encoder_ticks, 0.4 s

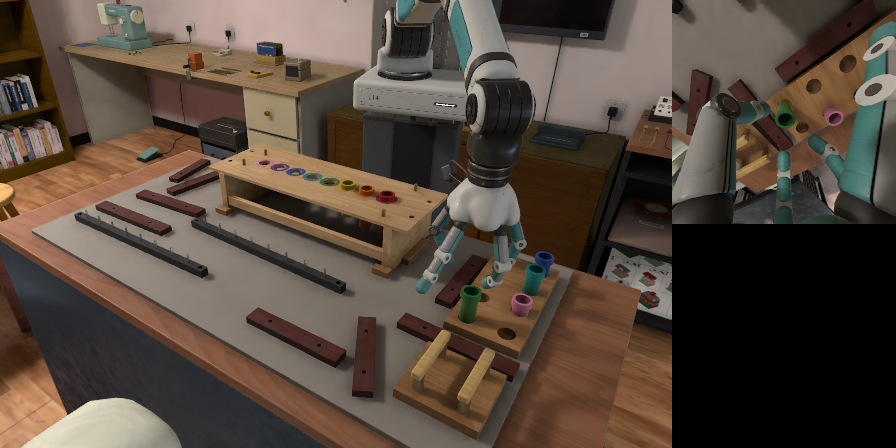R joints -24 56 62 0 62 -53, 692 282 133, -1 0 -100, 23 97 -1, 64, tips 0 -40 146, 113 -36 129, 24 32 146, -23 32 146, -109 -35 133. Torso joints 711. Base. Camera 1354 310 571, -81 -32 -50, -36 93 0
1775,2686,2753,2048,2756,1451,64,0,-40,146,113,-36,129,24,32,146,-23,32,146,-109,-35,133,711,0,0,2048

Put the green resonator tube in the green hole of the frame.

1773,2696,2737,2049,2757,1453,64,0,-40,146,113,-36,129,24,32,146,-24,32,146,-112,-37,129,711,0,0,2048
